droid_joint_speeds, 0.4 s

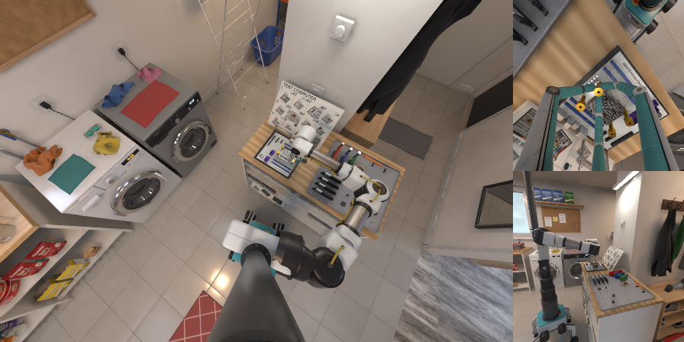R joints 76 29 -85 108 77 -92 -17, 536 -35 79, 0 0 -100, -8 100 0, 13, tips 0 -12 199, 12 3 199, -11 8 200. Torso joints 425. Base. Camera 36 13 1064, 33 14 -93, 37 -93 0

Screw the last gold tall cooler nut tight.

[0.00, 0.00, 0.00, 0.00, 0.00, 0.00, 0.00, 0.89, 0.000, -0.041, 0.012, 0.066, 0.002, 0.019, -0.043, 0.051, 0.022, 0.000, 0.000, 0.000, 0.000]
